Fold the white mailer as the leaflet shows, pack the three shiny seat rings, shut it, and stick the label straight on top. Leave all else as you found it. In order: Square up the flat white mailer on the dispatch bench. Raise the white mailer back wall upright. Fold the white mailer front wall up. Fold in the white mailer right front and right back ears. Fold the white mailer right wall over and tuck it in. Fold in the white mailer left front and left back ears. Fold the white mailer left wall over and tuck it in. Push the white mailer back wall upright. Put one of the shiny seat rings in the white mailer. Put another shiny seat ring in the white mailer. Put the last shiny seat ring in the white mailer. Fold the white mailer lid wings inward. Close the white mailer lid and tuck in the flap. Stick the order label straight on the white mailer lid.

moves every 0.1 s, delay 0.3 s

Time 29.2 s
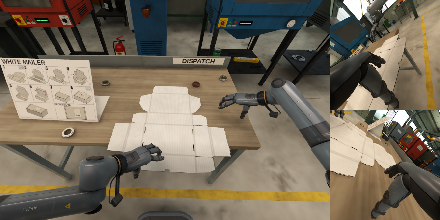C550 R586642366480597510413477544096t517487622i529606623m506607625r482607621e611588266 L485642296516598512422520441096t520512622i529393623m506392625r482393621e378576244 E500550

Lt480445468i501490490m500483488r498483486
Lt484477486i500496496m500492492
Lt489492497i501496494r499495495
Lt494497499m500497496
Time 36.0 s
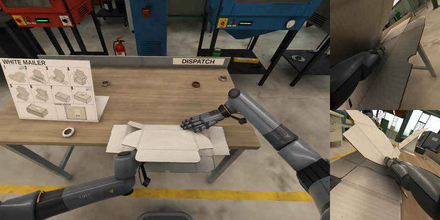C550 R547652338481593469402483508031t559603574i534647591m506654600r478645597e601596272 L496662316517597519434525430029t558397574i533357596m506346601r478356598e395601249 E500550

Ri499490511 Lm500507508r501505504
R500506497t498501501i499490512 Lm500508508r500503503
R500499501495498496500i499490512 Lm500507507
R500491505490499496500i499489513 Lm500508508r500503504
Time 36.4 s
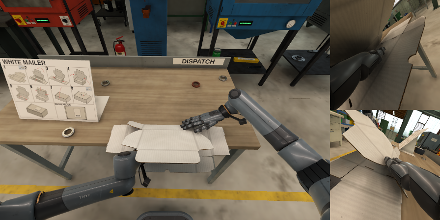C550 R547653338480593469402482508031t559603574i534647591m506653601r478645597e601596271 L496662316517597520434526430029t558397574i533357597m506347602r478357599e395601249 E500550

R501488508489501496500 Lm500507507r500503503
R503489509491503497500t500500499m500501500 Li500501501m500508508
R510490511497504498500t501500500i499494506m500501499 Lm500509508
R516491513504505498500i499495504 Li500501501
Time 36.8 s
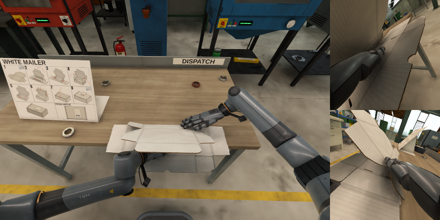C550 R547649339481590461402484511027t557603574i533641599m506652602r478645597e599594276 L496662316517597519434526430029t558397574i533357596m506346600r478356598e395601249 E500550

R521492514508505499500i500497503m500501498e512491496 Li500501500m500510509
R524494515509505499500i500499500m500502498 Lm500508508
R529497516509506499500i500504496 Li500502501r500503503
R534499515510506500500i501506494m500502497 L497507499i500502502m500507508
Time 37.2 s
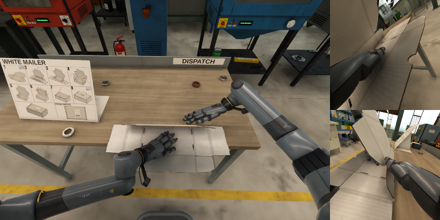C550 R550645343480589459402486517024t558603574i532635604m506652604r478645597e600593277 L496662316517597519434525430029t558397574i533356596m506346600r478356597e395601249 E500550

R541498509514506501500i501508492m500502497 L495498501496502503500i500503502
R546497501517505502500i500504496m500501498 L492489503496505503500i500503503m500508509
R546496494517505502500i500503497m500499500 L492486506496507502500i500501502m500509509r500501502
R542496489516505502500m500499501 L493487507498508501500i500500501r500498498
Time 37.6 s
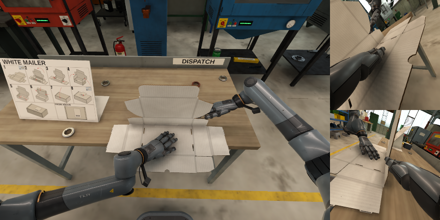C550 R562644350478594474404484523026t558603574i533637602m506653602r478645597e605590274 L496662316516597519434525429029t558397574i533357595m506346600r478356597e395601249 E500550

R533499478513504503500 L494491508499509500500i500499500m500498498r500497497
R522502467509504504500e516497454 L494496507499510500500i500498499m500493493
R513503456505504504500 L494498509499510500500m500492493
R507504449503503504500 L494499509500509500500
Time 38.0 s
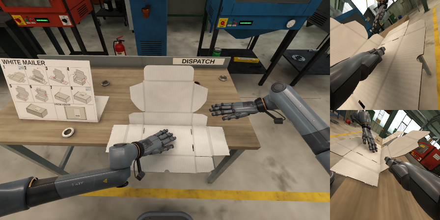C550 R581642349474597499407475526028t558603574i533643597m506653601r478645597e613589259 L493657318516598515427521435023t558397574i533359598m506355609r478358600e390592257 E500550

R502506446501503505500 L494500509500509500500m500498498
R499507446501503505500 L494500509500510500500
R495510446500502504500 L495500510500510500500
R491514447500501503500e495493453 L495500509500510500500
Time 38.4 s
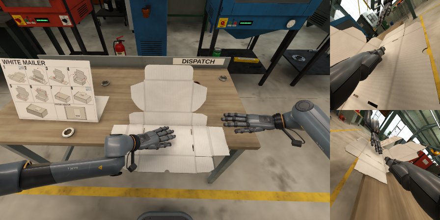C550 R588643332469594511410467528028t558603574i533643597m506653601r478645597e619588237 L490656321517598512418521446028t558397574i533357597m506347602r478356597e387583265 E500550

R488516448500501503500e492492455 L494500509499510500500
R487516449500501503500e488493457 L495500509499509500500
R486516449501501503500e485493458 L495500510500509500500
R486517450501501502500 L495500509500510500500
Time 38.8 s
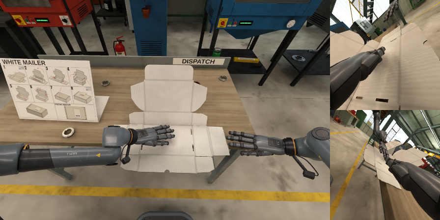C550 R586647309464592513413461530028t558603574i533643597m506653601r478645597e618585215 L488656325519598509411521459028t558397574i533357597m506347601r478356597e388573274 E500550

R485519452500501502500 L495499509500510500500
R483523457500501503500 L495500509500510500500
R477529467501500504500 L495501509499510500500
R472534478501500504500 L494500510499509501500
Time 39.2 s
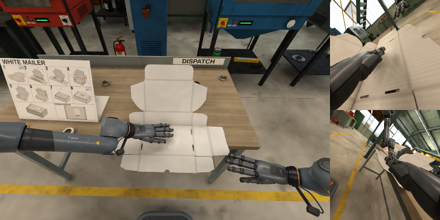C550 R579655284460591516415458532028t558603574i533643597m506653601r478645597e610582193 L485656330520598506406521474028t558397574i533357597m506347601r478356597e394558287 E500550

R467532489501500504500e488516501 L495500510500509501500
R466526496501500503500 L495501508500509500500
R477515499 L497501505500506500500
hold
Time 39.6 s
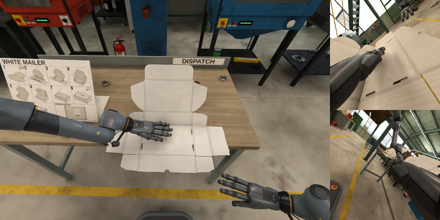C550 R568667272456588517418452532028t558603574i533643597m506653601r478645597e603587188 L483656334520598503403521488028t558397574i533357597m506347601r478356597e402549295 E500550

hold
hold
hold
hold
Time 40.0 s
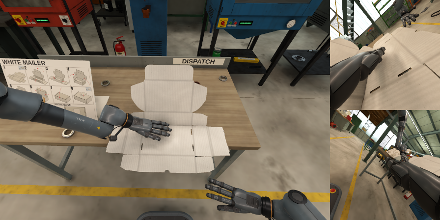C550 R560673271454587518419450531028t558603574i533643597m506653601r478645597e601590189 L482656335521598501402521495028t558397574i533357597m506347601r478356597e405548297 E500550

R479502506 L497500504500504500500
R458503512500500501500 L495501507500508500500
R448502515 L497508506
R448500517 L499516502
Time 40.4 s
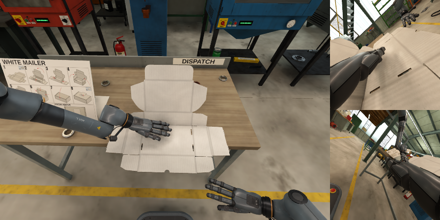C550 R557673272454587518419451531028t558603574i533643597m506653601r478645597e601590189 L481656336521598501402521497028t558397574i533357597m506347601r478356597e405548298 E500550

R447499517 L500519499
R451495515 L500517500500500500500
R470482508500500498500 L500512500i500503503
R491469503499500496500 Li500503503
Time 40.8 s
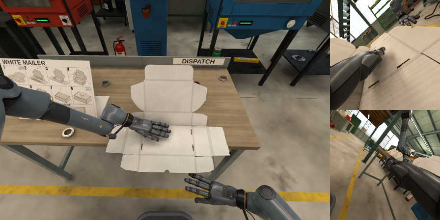C550 R538674278453587518419450531028t558603574i533643597m506653601r478645597e598596192 L480660337521598500402521501028t558397574i533357597m506347601r478356597e408550300 E500550

R502462505498500494500 Li500503503
R505461511497500492500r500500499 Lm500504505r500502503
R505463520496500490500r500500499 Li499504505m500505506r500502503
R506468527496500488500 Lt499500500m500505507
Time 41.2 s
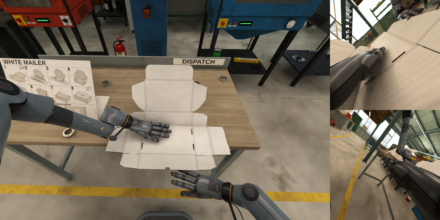C550 R528665281457589516417454532028t558603574i533643597m506653601r478643598e599597195 L481662338525597500403525502032t558397574i534353592m506343596r478354595e409554300 E500550

R506474530495500487500r500503496 Li499505505m500506507r500503503
R505482531495500487500r499505495 Lt499499500i499505506m500507508r501504504
R504489530496501489500r499506493 Lt501500500i499508509m500506507
R504496528496501491500r499507492 Lt501500500i499508510m500508509r500502501
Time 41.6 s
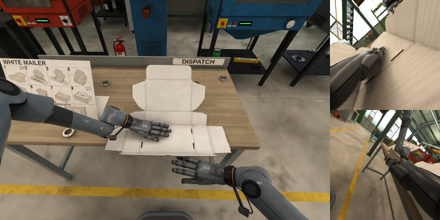C550 R531650291474596510410472534028t558603574i533643597m506653601r479640601e606596203 L481662339525597500403525501032t557397574i534353591m506343597r478355597e409555300 E500550

R503501523496501492500 Li499508509m500508509
R503504519497501493500 Li499505506m500508509r500502502
R502508515r500503497 L498507497i499506506m500509510r500503503
R501511513r500503497 Li499506506
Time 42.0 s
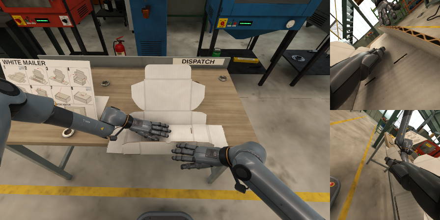C550 R532647300487599505407486534028t558603574i533643597m506653601r478644597e607600214 L481663338525597500403525500029t558397574i533357596m506345599r478355596e409555300 E500550

R501514511r500502497 Lm500509510
R501514509r500500499 Li499506507m500509510r500503503
R501511507r500500501 Li499506507
R501508506r500499502 Lm500509509
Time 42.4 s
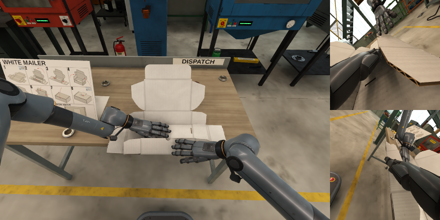C550 R533650305491599504407490534028t558603574i533643597m506653601r478648592e606603222 L481662339525597500403525500028t558397574i533358597m506346600r478357597e408555300 E500550

Rr500498503 Li499504505
hold
Rr500496505 Li499504504m500509509r500501503
Rr501495507 Li499505505
